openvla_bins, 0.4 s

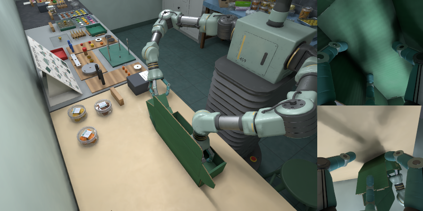R 5 -57 1079, 21 97 10, 72 -8 -69, 67, tips 0 -41 143, 36 21 144, -36 21 143. L 171 224 877, 3 69 72, -86 39 -34, 100, tips 0 58 146, 51 -29 146, -50 -29 147. Base. Camera 805, -2 -70 -72

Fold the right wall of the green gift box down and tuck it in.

150 145 94 116 131 123 119 128 128 128 128 128 128 128 128 128 128 128 128 128 128 128 181 128 128 129 127 128 128 128 128 128 128 128 128
